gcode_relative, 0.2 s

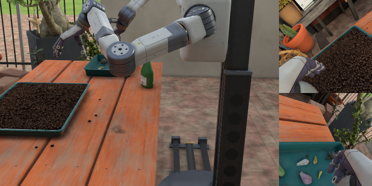R 487 -398 142, 0 0 -100, 68 -73 0, 24, tips 17 20 106, 16 74 107, 6 43 74, -10 40 66, -21 39 59. L 595 122 224, 0 0 -100, -100 0 0, 96, tips 15 12 123, 21 -106 124, 4 -106 125, -13 -107 122, -28 -104 102. Base. Camera 198 1652 594, 7 -94 -33, -100 -7 0

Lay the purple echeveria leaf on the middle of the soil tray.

T1 G91 G1 X6.1 Y-11.1 Z-29.5 A0.1 B0.0 C-7.5 S24.8
